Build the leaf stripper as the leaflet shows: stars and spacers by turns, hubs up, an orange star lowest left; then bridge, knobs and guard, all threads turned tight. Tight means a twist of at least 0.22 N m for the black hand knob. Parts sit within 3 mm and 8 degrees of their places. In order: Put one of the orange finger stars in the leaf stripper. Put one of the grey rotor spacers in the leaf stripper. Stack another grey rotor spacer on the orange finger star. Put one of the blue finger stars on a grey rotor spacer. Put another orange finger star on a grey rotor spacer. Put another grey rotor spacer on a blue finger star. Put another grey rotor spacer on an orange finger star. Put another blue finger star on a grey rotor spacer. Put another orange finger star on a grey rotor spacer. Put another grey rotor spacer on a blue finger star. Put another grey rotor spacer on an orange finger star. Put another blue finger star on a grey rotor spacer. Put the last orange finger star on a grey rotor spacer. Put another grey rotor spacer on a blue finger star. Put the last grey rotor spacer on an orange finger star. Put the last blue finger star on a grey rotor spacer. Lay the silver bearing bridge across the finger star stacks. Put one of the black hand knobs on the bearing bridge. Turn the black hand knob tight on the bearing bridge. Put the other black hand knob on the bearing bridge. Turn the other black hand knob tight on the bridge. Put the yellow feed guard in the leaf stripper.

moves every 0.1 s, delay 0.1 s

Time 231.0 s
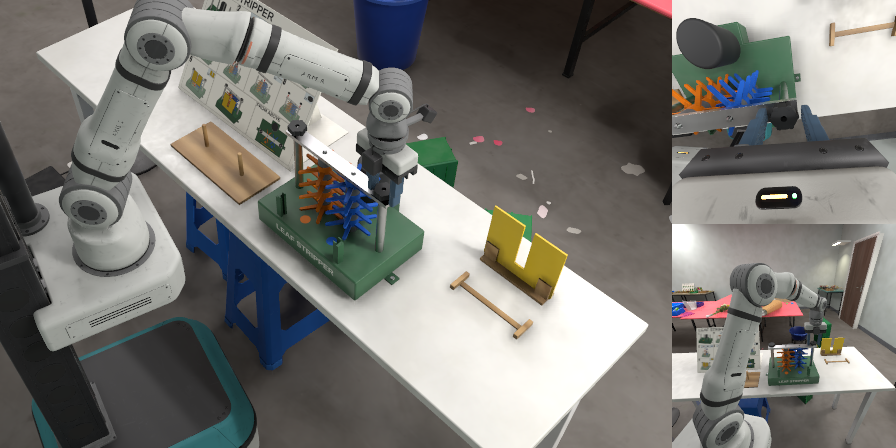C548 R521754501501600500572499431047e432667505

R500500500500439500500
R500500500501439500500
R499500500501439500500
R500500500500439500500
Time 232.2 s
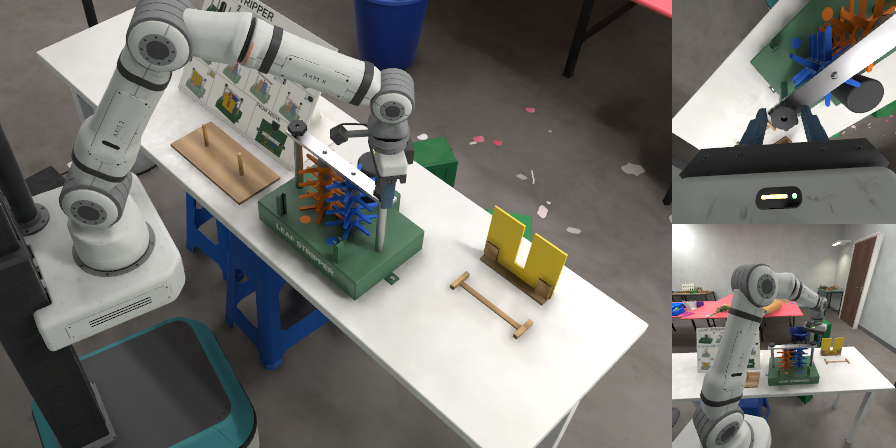C548 R521754501500600500474500597047e432668505

R500500500500439500500
R500500500500440500500
R500500500500440500500
R500499500500439500500
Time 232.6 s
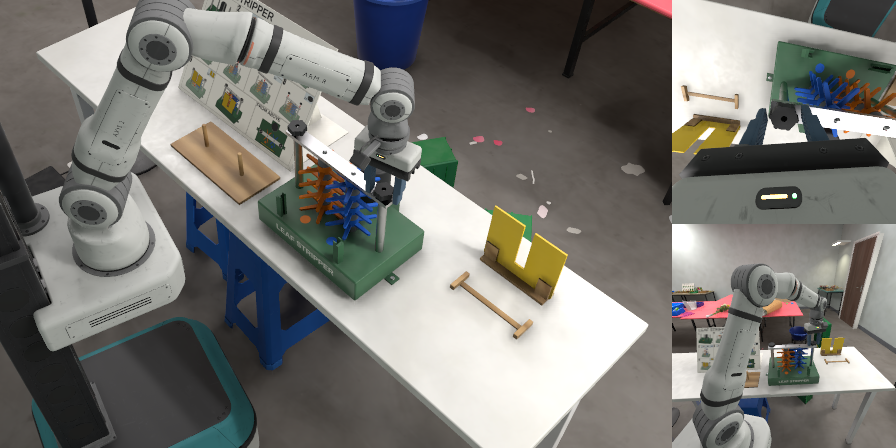C548 R521754501500600500410500543047e432668505

R500500500500439500500
R500500500500439500500
R500500499500446500500
R500500500500457500500
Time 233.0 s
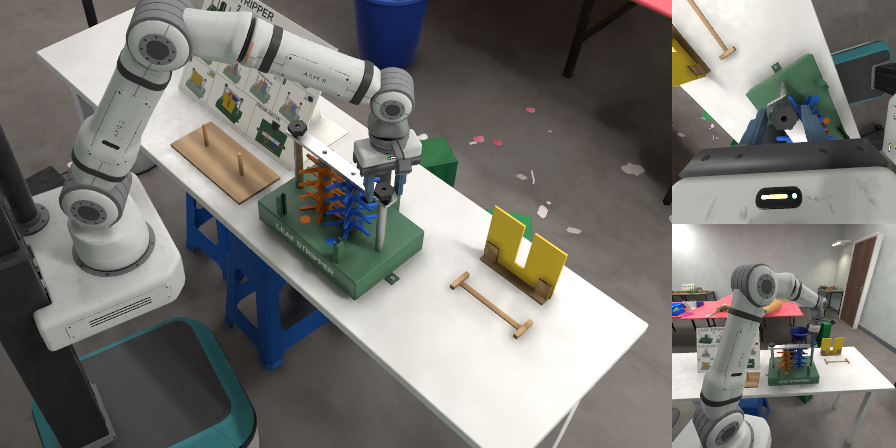C548 R521754501500600499409500459047e432668505

R500499500500472500478
R500499500500487500500
hold
hold
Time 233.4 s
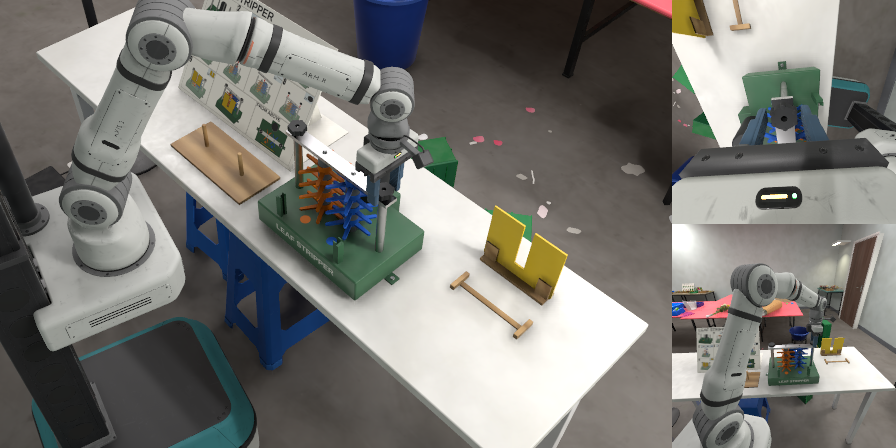C548 R521754501500600499427500431041e432668505

hold
hold
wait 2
R499500500500515500500
R499500500500531500500
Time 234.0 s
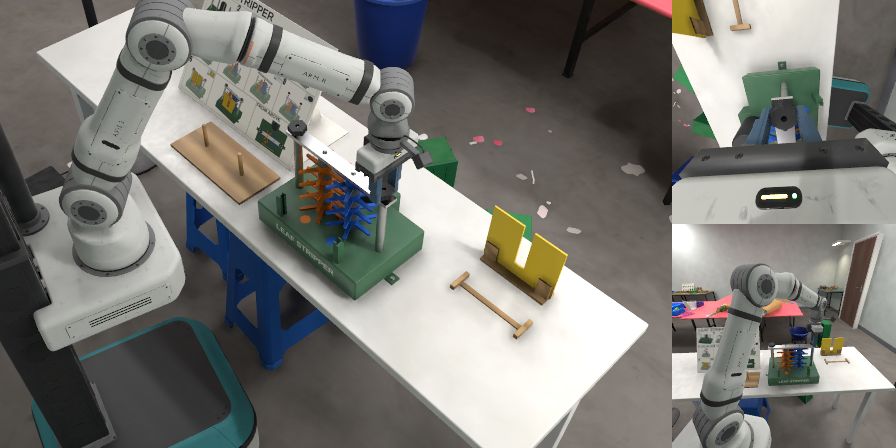C548 R521754501500600499427500432035e432668505

R499500500500545500500
R500500500500554500500
R500500500500560500500
R500500500500561500500
